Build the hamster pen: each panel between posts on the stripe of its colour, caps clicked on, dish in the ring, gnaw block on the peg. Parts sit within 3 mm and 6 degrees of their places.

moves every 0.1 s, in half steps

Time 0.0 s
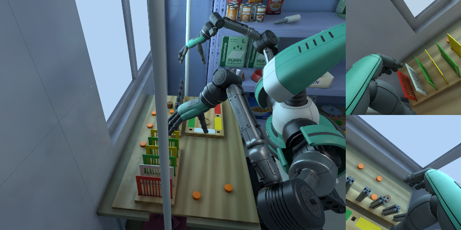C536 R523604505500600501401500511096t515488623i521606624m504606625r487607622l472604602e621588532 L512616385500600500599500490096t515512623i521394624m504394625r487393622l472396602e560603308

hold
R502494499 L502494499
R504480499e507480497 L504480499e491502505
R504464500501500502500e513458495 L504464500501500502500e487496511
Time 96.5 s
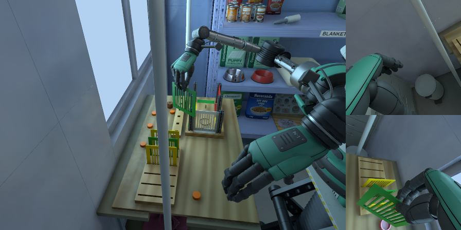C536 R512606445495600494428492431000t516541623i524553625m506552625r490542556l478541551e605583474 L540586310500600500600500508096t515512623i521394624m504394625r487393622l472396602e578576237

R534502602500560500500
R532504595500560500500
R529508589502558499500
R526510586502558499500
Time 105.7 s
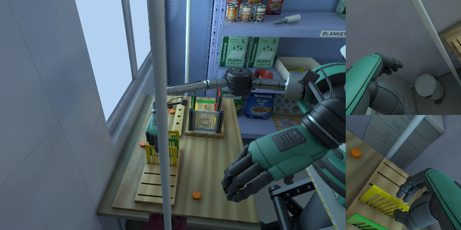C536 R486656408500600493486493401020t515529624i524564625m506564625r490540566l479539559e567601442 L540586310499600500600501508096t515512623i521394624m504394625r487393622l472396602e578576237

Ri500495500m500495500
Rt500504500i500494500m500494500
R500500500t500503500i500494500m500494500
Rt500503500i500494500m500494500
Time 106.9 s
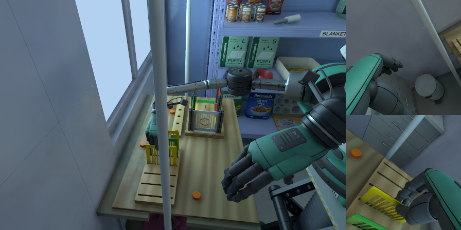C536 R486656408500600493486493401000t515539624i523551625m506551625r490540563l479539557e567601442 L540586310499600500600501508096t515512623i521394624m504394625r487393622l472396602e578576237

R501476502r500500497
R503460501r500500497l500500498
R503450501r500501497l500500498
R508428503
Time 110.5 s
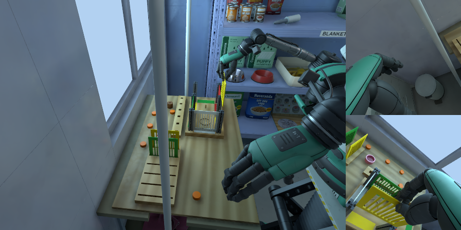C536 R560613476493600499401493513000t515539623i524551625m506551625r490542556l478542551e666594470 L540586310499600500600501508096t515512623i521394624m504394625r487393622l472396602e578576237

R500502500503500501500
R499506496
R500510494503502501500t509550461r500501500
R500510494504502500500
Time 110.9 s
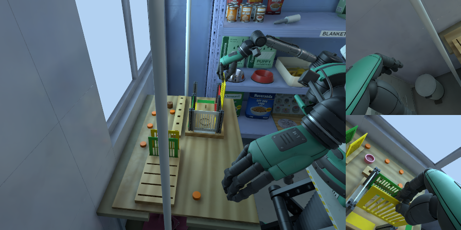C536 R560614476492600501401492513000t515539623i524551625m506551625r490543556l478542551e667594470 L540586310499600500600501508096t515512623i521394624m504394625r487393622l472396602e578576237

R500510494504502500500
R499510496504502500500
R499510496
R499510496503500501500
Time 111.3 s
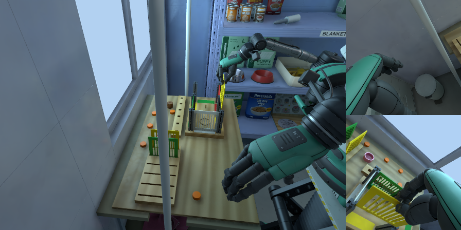C536 R560616475492600504401492514000t515539623i524551625m506551625r490543556l478542551e667594469 L540586310499600500600501508096t515512623i521394624m504394625r487393622l472396602e578576237

R499510498
R500510500
R500508500e502510499
R500508500e502510499
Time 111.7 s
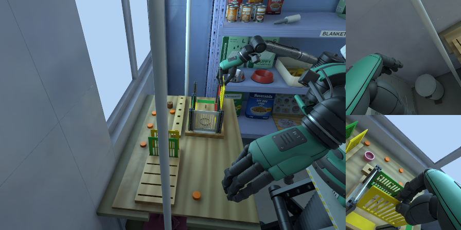C536 R560619475492600505401491514000t515539623i524551625m506551625r490543556l478542551e668595469 L540586310499600500600501508096t515512623i521394624m504394625r487393622l472396602e578576237

R500508500497500499500
R501510502496500500500
R501510504
R501506504498500501500
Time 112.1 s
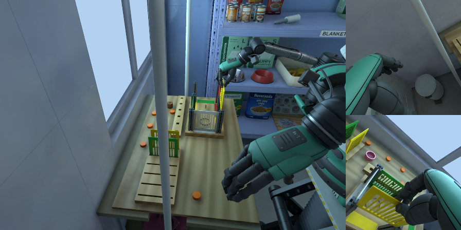C536 R560621475492600503401492514000t515539623i524551625m506551625r490543556l478542551e668595469 L540586310499600500600501508096t515512623i521394624m504394625r487393622l472396602e578576237

hold
hold
R501510504498502501500
R502524506494502502500
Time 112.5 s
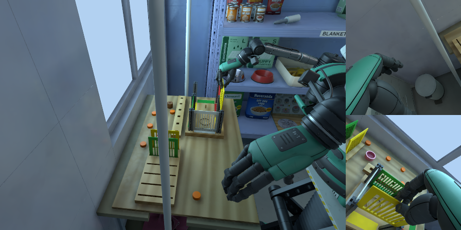C536 R560623476491600501402491515000t515539623i524551625m506551625r490543556l478542551e669595468 L540586310499600500600501508096t515512623i521394624m504394625r487393622l472396602e578576237

R503540507
R500552506496500501500
R501560504
R501564502e507502495
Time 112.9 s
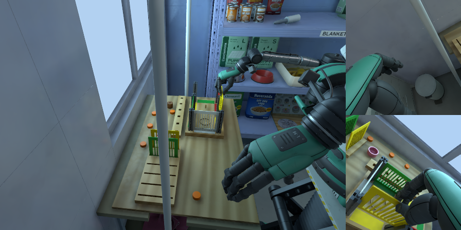C536 R560633477490600498402491515000t515539623i524551625m506551625r490543556l478542551e671595467 L540586310499600500600501508096t515512623i521394624m504394625r487393622l472396602e578576237

R500564500e501506497
R499560498500502500500
R502552499
R502542499
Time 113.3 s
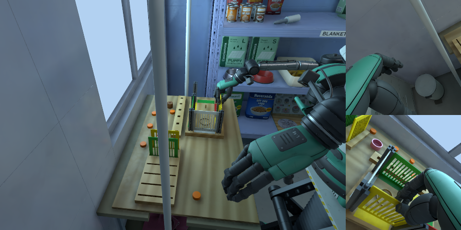C536 R560647477491600499402491516000t515539623i524551625m506551625r490543556l478542551e672595467 L540586310499600500600501508096t515512623i521394624m504394625r487393622l472396602e578576237

R500532500
R500520500
R500510500t508550462i490470481
hold
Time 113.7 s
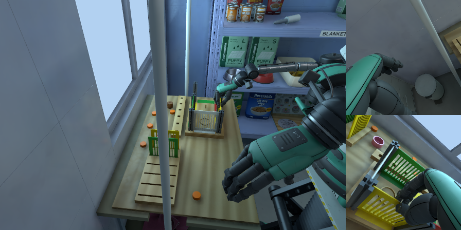C536 R560650477490600499402491516000t515539623i524551625m506551625r490543556l478542551e671595467 L540586310499600500600501508096t515512623i521394624m504394625r487393622l472396602e578576237

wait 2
R500500500t503529485i495484492m498485491
R500498500t499500500i500499500m500499500
Rt500499500i500501500m500501500
R500498500t500499500i500502500m500502500
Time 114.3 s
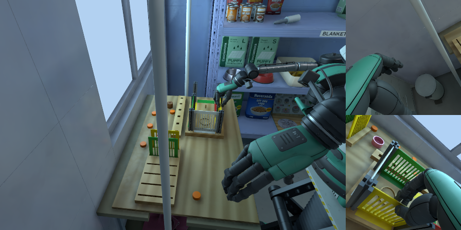C536 R560650477491600499402491516001t515536624i524552626m507553625r490543556l478542551e671595467 L540586310499600500600501508096t515512623i521394624m504394625r487393622l472396602e578576237

Rt500500499i500502499m500502499
Rt500499499i500503499m500502499
Rt500493500i500510500m499509500r500498503l501498502
Rt500492501m500509501r500499503l501497503
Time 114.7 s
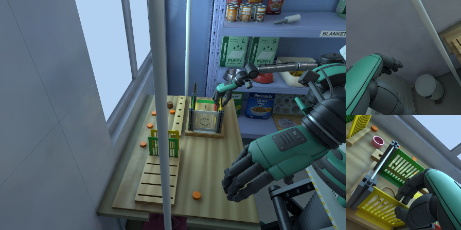C536 R560650477491600499402491516012t515532623i524559625m506559625r490542558l479540552e671595467 L540586310499600500600501508096t515512623i521394624m504394625r487393622l472396602e578576237

Rt500495501r500498506l500498505
Rt500499501i499503500m500503500r500500504l500499504
R502490499i499501500r500500502
R502474499r500500502l501500502
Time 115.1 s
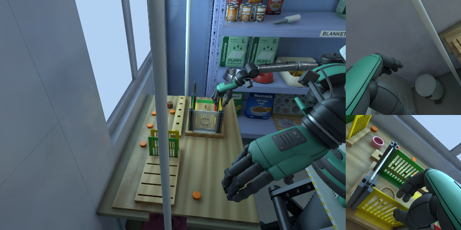C536 R560649477491600499402491516019t515529625i524564625m506564625r490541562l478539557e671595467 L540586310499600500600501508096t515512623i521394624m504394625r487393622l472396602e578576237

R500448500r500500502e506506498
R500420500r500500502l501500502e502506499
R500412500r500500502e494504502
R500428500l500500501
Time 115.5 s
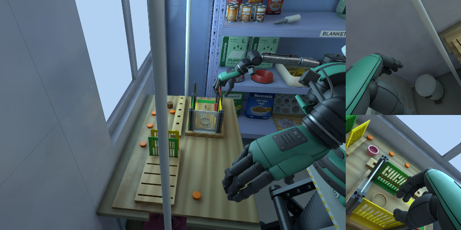C536 R560634477490600499402491516019t515530625i523564625m506564625r490541565l479539559e671595467 L541586310499600500600501508096t515512623i521394624m504394625r487393622l472396602e578575237

R500454500r500499501
R498478501r500499501
R500496500
hold
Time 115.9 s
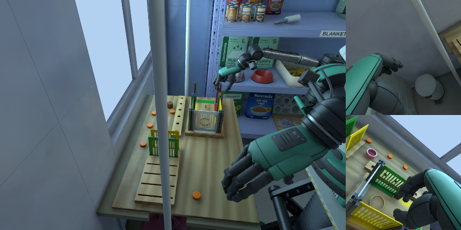C536 R560628477491600499402491516019t515530625i523564625m506564625r490540566l479539559e671596467 L540586310499600500600501508096t515512623i521394624m504394625r487393622l472396602e578576237

hold
B499498501
B498493505
B496487511
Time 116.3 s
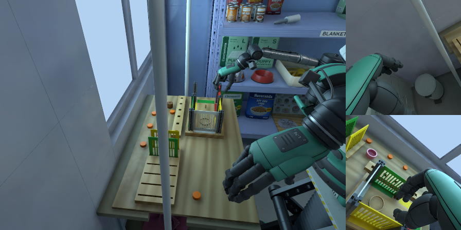C536 R560628477491600499402491515019t515530625i523564625m506564625r490540566l479539559e670596469 L541586310500600500600500509096t515512623i521394624m504394625r487393622l472396602e579576238

B494481517
B492474522
B490468526
B488464530
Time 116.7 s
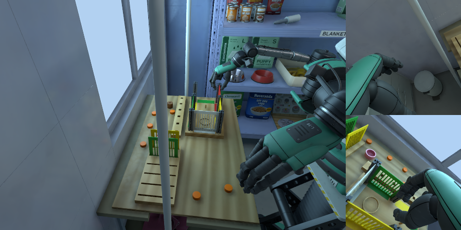C536 R557628482491600498401491509019t515530625i523564625m506564625r490540566l479539559e667596481 L548586315500600500599500515096t515512623i521394624m504394625r487393622l472396602e590576245

B488461534
B487457537
B486455539
B486454539
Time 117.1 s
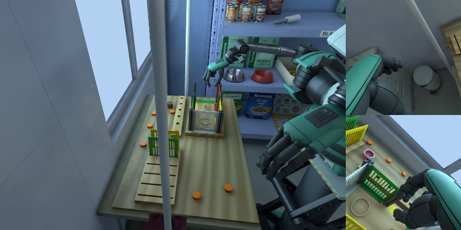C536 R549628492491600497400491497019t515530625i523564625m506564625r490540566l479539559e660596502 L562586325499600500596501527096t515512623i521394624m504394625r487393622l472396602e610576258

B487454539
B487455538
B487457537
B487460534
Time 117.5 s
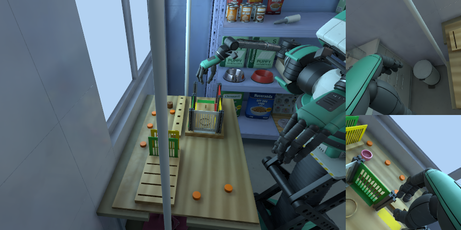C536 R541628501492600496401491486019t515530625i523564625m506564625r490540566l479539559e650596523 L572586336499600500593501538096t515512623i521394624m504394625r487393622l472396602e628576275

B489464531
B490469526
B492475522
B494481517
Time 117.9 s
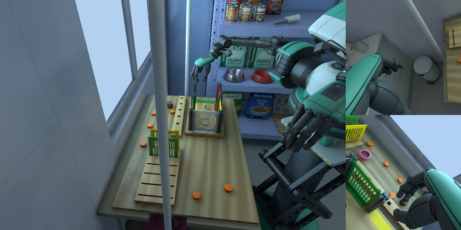C536 R535629506492600495403491478019t515530625i523564625m506564625r490540566l479539559e641596537 L579585344499600499589501545096t515512623i521394624m504394625r487393622l472396602e640576289

B496487511
B498494505
hold
hold
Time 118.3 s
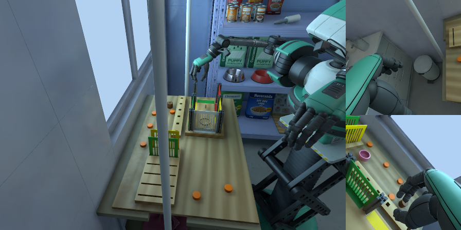C536 R534628506492600495403491477019t515530625i523564625m506564625r490540566l479539559e639596540 L580586345500600500589501546096t515512623i521394624m504394625r487393622l472396602e643576292

hold
hold
hold
R488496481500492500500
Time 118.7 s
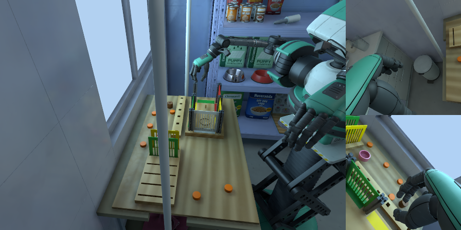C536 R534628506492600495403491477019t515530625i523564625m506564625r490540566l479539559e639596540 L580586345500600500589501546096t515512623i521394624m504394625r487393622l472396602e643576292

R476492453500482500500
R461494425500470500500
R451496405500462500500
R445496395502458499500
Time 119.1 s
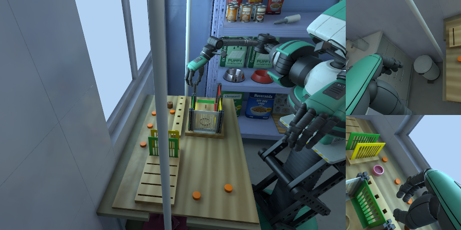C536 R524627489494600494412491454019t515530625i523564625m506564625r490540566l479539559e624593542 L580586345500600500589501546096t515512623i521394624m504394625r487393622l472396602e643576292

R445496393503458501500
R444496391501458502500
R446496390499458503500
R446498390498456501500
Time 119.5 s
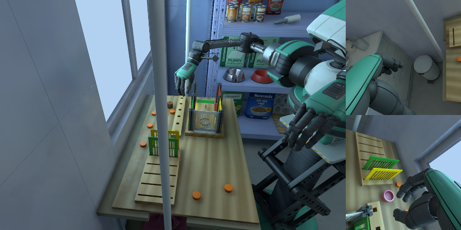C536 R511626466495600493431492428019t515530625i523564625m506564625r490540566l479539559e599590537 L580586345499600500589501546096t515512623i521394624m504394625r487393622l472396602e643576292

R445498393500456500500
R445500393501458502500e397484432
R446506392501458502500
R448520396499458503500
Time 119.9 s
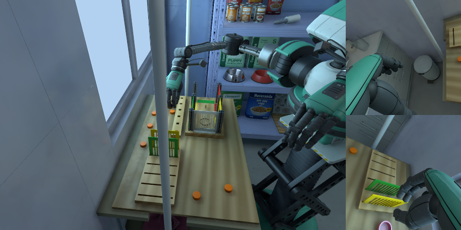C536 R500627445498600492454492411019t515530625i523564625m506564625r490540566l479539559e575587522 L580586345500600500589501546096t515512623i521394624m504394625r487393622l472396602e643576292

R449538399498460501500
R454562413498466501500
R462582427501472502500
R472594449501480502500
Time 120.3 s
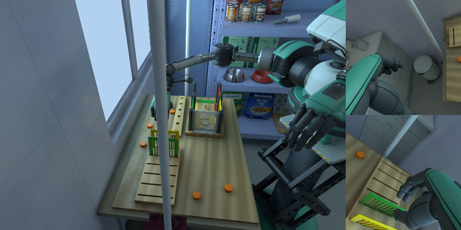C536 R489642424500600492481492402019t515530625i523564625m506564625r490540566l479539559e560593501 L580586345500600500589501546096t515512623i521394624m504394625r487393622l472396602e643576292

R481592467499486503500e480536446
R490572485499492503500
R496546495
R498524501
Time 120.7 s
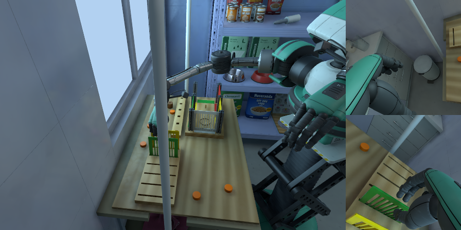C536 R487656421499600492486492401019t515530625i523564625m506564625r490540566l479539559e557599492 L580586345500600500589501546096t515512623i521394624m504394625r487393622l472396602e643576292

R498506501
R500500500500500500500
hold
Rt500504500i500497500m500497500
Rt500506500i500495500m500495500
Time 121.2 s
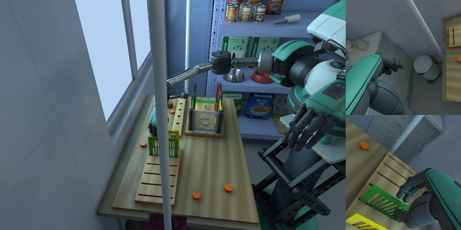C536 R487656421499600492486492401016t515532625i523562625m506562625r490540566l479539559e557600492 L580586345500600500589501546096t515512623i521394624m504394625r487393622l472396602e643576292

Rt500506500i500495500m500495500
Rt500506500i500495500m500495500
Rt500505500i500495500m500495500
Rt500505500i500494500m500495500
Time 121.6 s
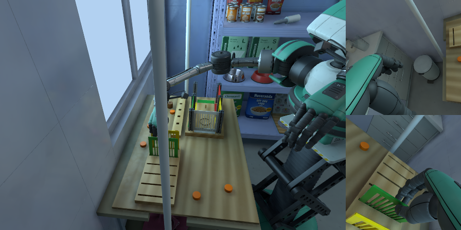C536 R487656421499600492486492401004t515538625i524557626m506557625r490540566l479539559e557600492 L580586345500600500589501546096t515512623i521394624m504394625r487393622l472396602e643576292

Rt500505500i500494500m500495500
Rt501512496i499495498m500495498
Rt504535482i496485492m499485491r500500498l500501498
Rt509551463i494475485m497477483r500500497l501500497
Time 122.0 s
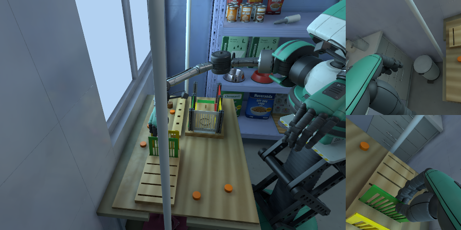C536 R487656421499600492486492401000t515541624i523554625m508554625r490540565l478539558e557600492 L580586345500600500589501546096t515512623i521394624m504394625r487393622l472396602e643576292

R500498500t510553456i493471482m496473480r500500497l501501497
R501486502t510553457i493470482m495472480r500500497l501501497
R501472502i493470482r500500497
R501460502r500500497l500500498
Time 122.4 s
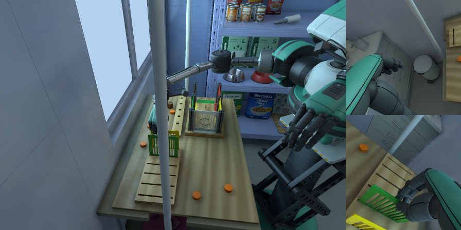C536 R487652421499600492486492401000t515542624i524554625m507554625r490540561l479540555e557599493 L580586345500600500589501546096t515512623i521394624m504394625r487393622l472396602e643576292

R503450501r500500497l500500498
R504426505
R505404507r500501497l500501498e502456512
R508390514
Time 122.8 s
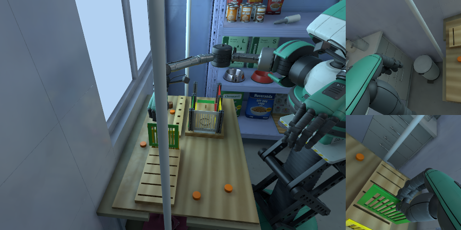C536 R488635422499600492486492401000t515542624i524554625m507554625r490541558l479541552e557592495 L580586345500600500589500546096t515512623i521394624m504394625r487393622l472396602e643576292

R514388525
R523396543
R532410563502500499500r499501499l500501499
R541432581e541476568
